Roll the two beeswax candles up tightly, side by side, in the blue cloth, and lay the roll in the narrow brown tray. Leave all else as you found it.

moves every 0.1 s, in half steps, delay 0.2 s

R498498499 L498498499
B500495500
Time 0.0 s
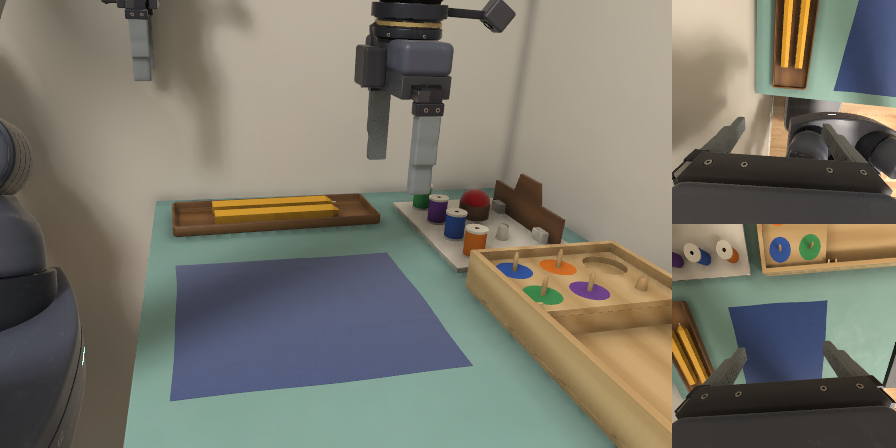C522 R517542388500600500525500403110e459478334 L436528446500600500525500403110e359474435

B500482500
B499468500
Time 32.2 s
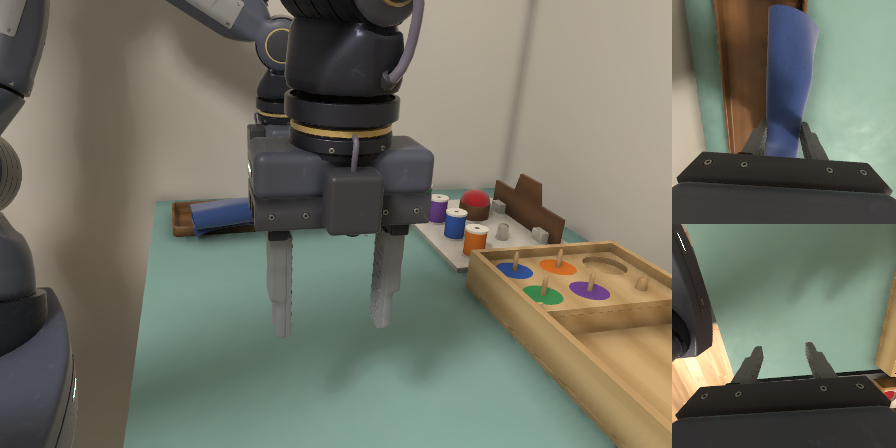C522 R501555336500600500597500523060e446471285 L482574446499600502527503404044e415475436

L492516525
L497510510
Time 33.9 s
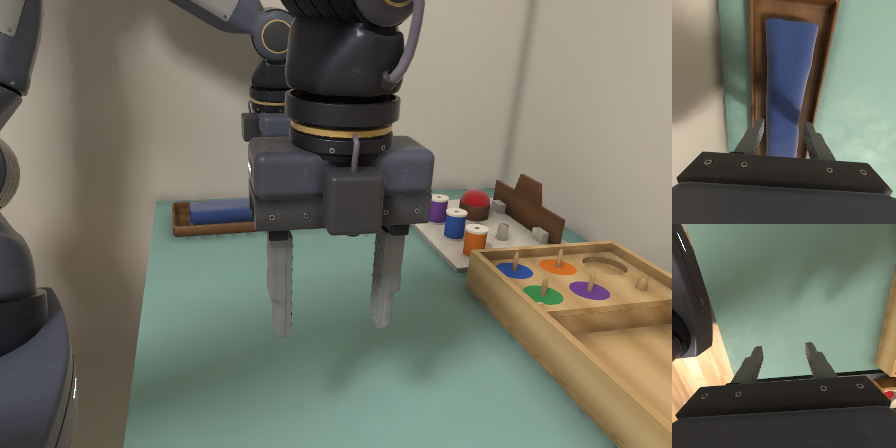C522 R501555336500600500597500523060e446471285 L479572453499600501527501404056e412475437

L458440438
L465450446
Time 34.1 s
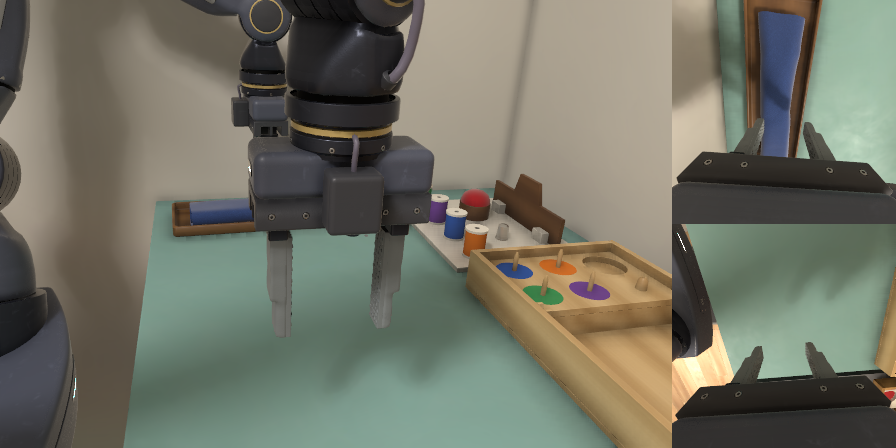C522 R501555336500600500597500523060e446471285 L475564447500600501527501404056e407473435

L473464460
L485480477
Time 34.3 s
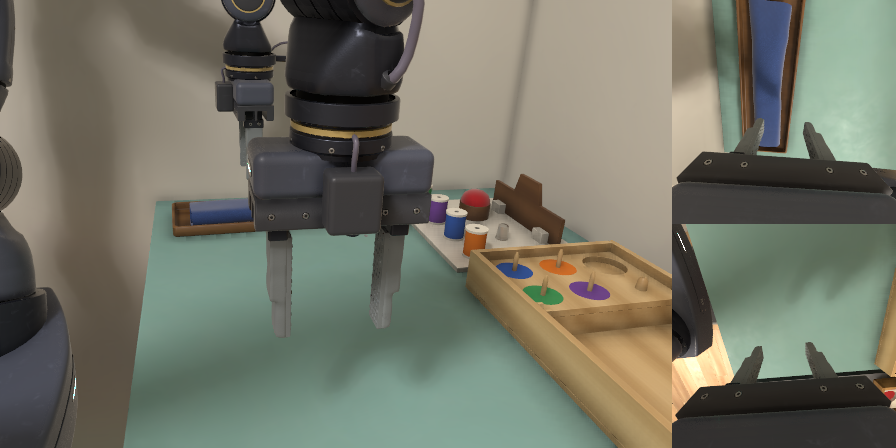C522 R501555336500600500597500523060e447471285 L472559442500600501527501404056e400471432

hold
hold
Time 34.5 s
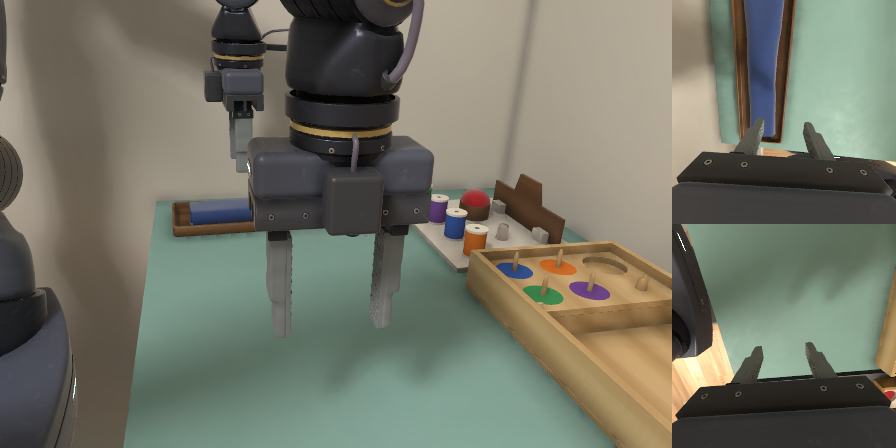C522 R501555336500600500597500523060e447471285 L469556438500600501527501404056e396471431

hold
hold
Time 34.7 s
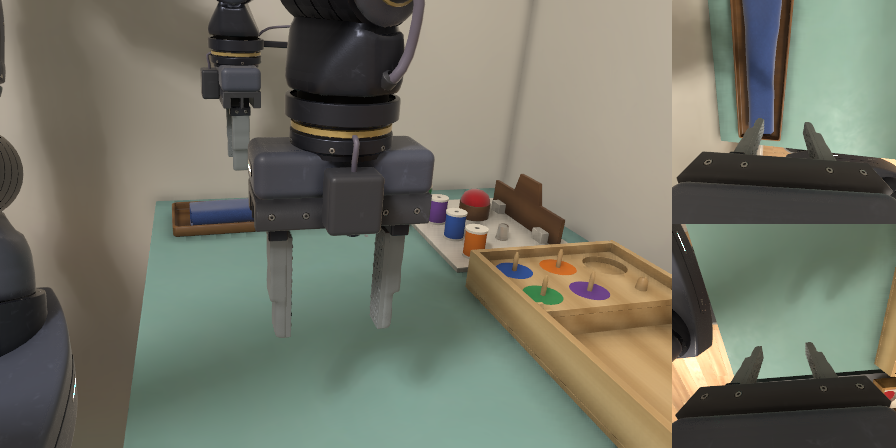C522 R501555336500600500597500523060e447471285 L469555437500600501527501404056e395471431

hold
hold
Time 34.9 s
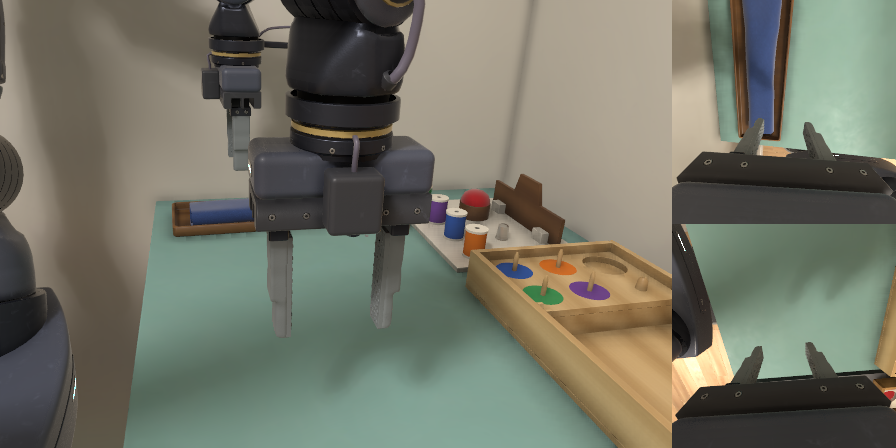C522 R501555336500600500597500523060e447471285 L469555437500600501527501404056e395471431

hold
hold
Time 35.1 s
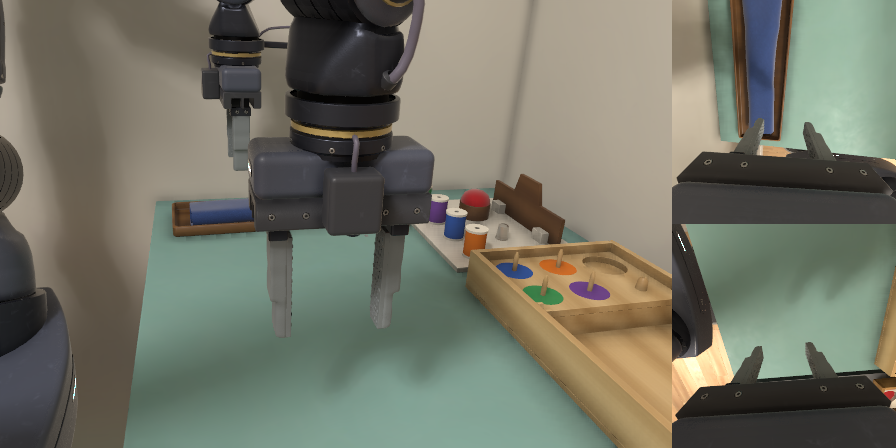C522 R501555336500600500597500523060e447471285 L469555437500600501527501404056e395471431

hold
hold
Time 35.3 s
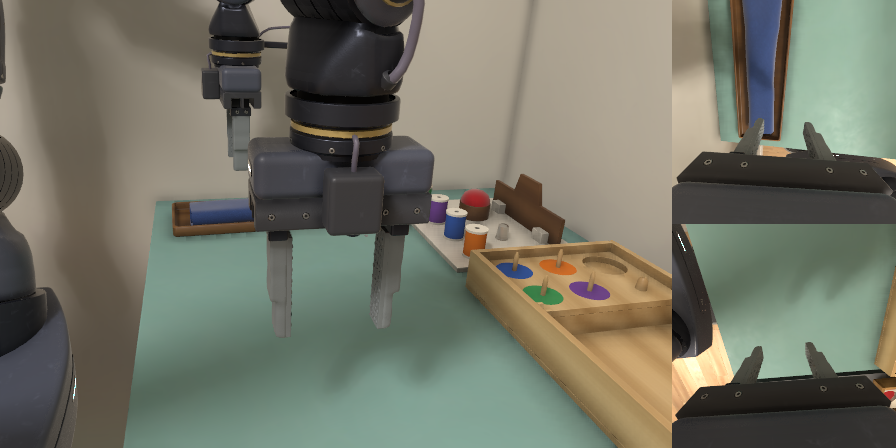C522 R501555336500600500597500523060e447471285 L469555437500600501527501404056e395471431

hold
hold
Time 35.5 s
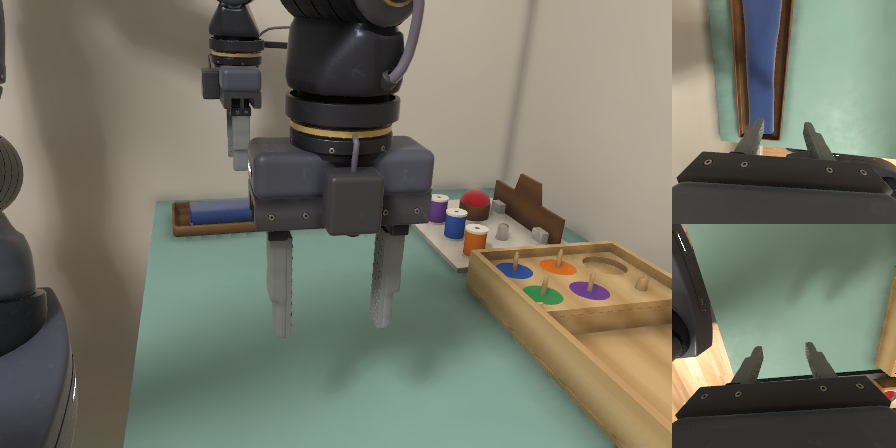C522 R501555336500600500597500523060e447471285 L469555437500600501527501404056e395471431

done
